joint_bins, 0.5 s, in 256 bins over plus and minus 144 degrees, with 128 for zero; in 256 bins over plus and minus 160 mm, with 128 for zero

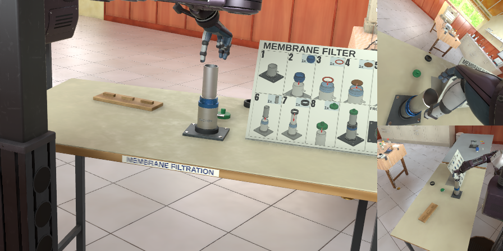R joints 82 77 -92 126 46 -71 80, 455 -301 1028, 2 4 -100, 93 -37 1, 71, tips 13 -3 104, 20 81 106, 6 81 106, -8 34 51, -18 33 47. Torso joints 743. Base. Camera -1000 -818 1342, 88 35 -32, 39 -92 5

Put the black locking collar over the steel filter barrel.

128 128 131 123 131 129 134 228 128 129 128 128 128 128 128 128 128 127 128 129 129 127 130 128 128 128 128
